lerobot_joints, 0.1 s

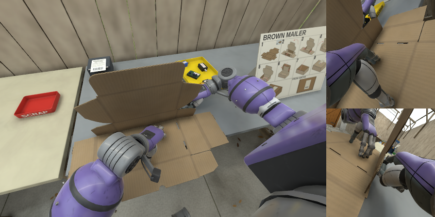R joints 36 51 -4 81 -65 82 91, 432 -298 800, 9 44 -89, 19 87 45, 0, tips 33 79 94, 29 110 121, 5 40 64, -10 37 59. L joints 50 12 -59 122 19 -83 12, 343 -110 796, 2 -2 -100, -54 84 -2, 96, tips 15 8 123, 21 -106 124, 4 -106 125, -13 -107 122. Torso joints 388. Base. Head -30 51. Camera 165 -38 1262, 54 -32 -78, -50 -87 0
{"right_j1.pos": 36.0, "right_j2.pos": 50.9, "right_j3.pos": -4.1, "right_j4.pos": 80.9, "right_j5.pos": -64.9, "right_j6.pos": 82.3, "right_j7.pos": 91.3, "right_grip.pos": 0, "right_thumb_x.pos": 32.9, "right_thumb_y.pos": 78.8, "right_thumb_z.pos": 93.6, "right_index_x.pos": 28.5, "right_index_y.pos": 109.8, "right_index_z.pos": 121.1, "right_middle_x.pos": 5.3, "right_middle_y.pos": 39.9, "right_middle_z.pos": 63.9, "right_ring_x.pos": -9.6, "right_ring_y.pos": 37.3, "right_ring_z.pos": 58.9, "left_j1.pos": 50.5, "left_j2.pos": 11.8, "left_j3.pos": -58.8, "left_j4.pos": 122.0, "left_j5.pos": 19.0, "left_j6.pos": -82.9, "left_j7.pos": 12.2, "left_grip.pos": 100, "left_thumb_x.pos": 15.3, "left_thumb_y.pos": 8.2, "left_thumb_z.pos": 122.8, "left_index_x.pos": 21.1, "left_index_y.pos": -105.7, "left_index_z.pos": 124.2, "left_middle_x.pos": 3.9, "left_middle_y.pos": -106.2, "left_middle_z.pos": 125.5, "left_ring_x.pos": -12.5, "left_ring_y.pos": -106.9, "left_ring_z.pos": 121.6, "t1.pos": 388.4, "forward.pos": 0.0, "left.pos": 0.0, "turn_left.pos": 0.0, "pan.pos": -30.1, "tilt.pos": 51.0}

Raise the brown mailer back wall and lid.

{"right_j1.pos": 33.4, "right_j2.pos": 50.0, "right_j3.pos": 0.1, "right_j4.pos": 74.0, "right_j5.pos": -60.1, "right_j6.pos": 83.5, "right_j7.pos": 85.6, "right_grip.pos": 0, "right_thumb_x.pos": 32.5, "right_thumb_y.pos": 77.9, "right_thumb_z.pos": 94.4, "right_index_x.pos": 29.4, "right_index_y.pos": 108.1, "right_index_z.pos": 122.0, "right_middle_x.pos": 5.3, "right_middle_y.pos": 39.9, "right_middle_z.pos": 63.8, "right_ring_x.pos": -9.6, "right_ring_y.pos": 37.3, "right_ring_z.pos": 58.8, "left_j1.pos": 50.7, "left_j2.pos": 11.5, "left_j3.pos": -58.9, "left_j4.pos": 120.7, "left_j5.pos": 19.3, "left_j6.pos": -83.7, "left_j7.pos": 12.2, "left_grip.pos": 100, "left_thumb_x.pos": 15.7, "left_thumb_y.pos": 7.9, "left_thumb_z.pos": 123.2, "left_index_x.pos": 21.1, "left_index_y.pos": -105.7, "left_index_z.pos": 124.2, "left_middle_x.pos": 3.0, "left_middle_y.pos": -106.1, "left_middle_z.pos": 126.4, "left_ring_x.pos": -12.6, "left_ring_y.pos": -106.9, "left_ring_z.pos": 121.5, "t1.pos": 388.2, "forward.pos": -0.1, "left.pos": -0.1, "turn_left.pos": 0.0, "pan.pos": -30.0, "tilt.pos": 51.0}
